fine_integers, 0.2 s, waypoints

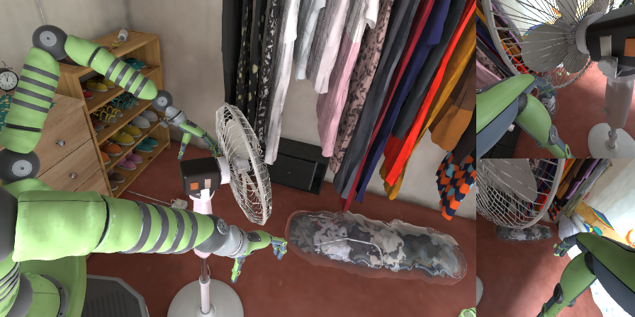R 617 -338 939, 13 -9 -99, 99 8 12, 118, tips 15 -28 141, 23 110 144, 7 111 144. L 632 178 925, 1 -16 -99, -87 48 -9, 118, tips 15 27 141, 23 -110 144, 6 -109 144. Camera 349 -697 1648, 37 69 -62, 90 -43 5
61662,-33756,93931,20360,21841,341,11810,1511,-2768,14085,2314,11019,14383,655,11058,14401,63224,17845,92527,15450,-26417,2287,11810,1512,2748,14094,2315,-11019,14383,614,-10852,14422

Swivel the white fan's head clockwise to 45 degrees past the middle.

63307,-38219,94037,20345,21816,347,11810,1507,-2774,14083,2316,11015,14384,660,11052,14408,66515,15513,92833,14198,-26900,2434,11810,1511,2747,14094,2316,-11018,14383,614,-11152,14322
